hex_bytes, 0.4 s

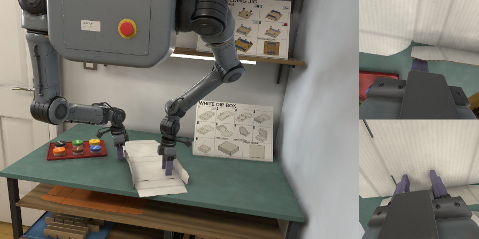R -10 589 1126, 0 100 0, -29 0 96, 50. L -236 585 1214, 12 99 2, 29 -1 -96, 0. Base. Camera 603, 2 30 96, 100 -8 0

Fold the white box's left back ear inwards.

80080080080080080076FA067AB83165C7EF7FEFBF800800800
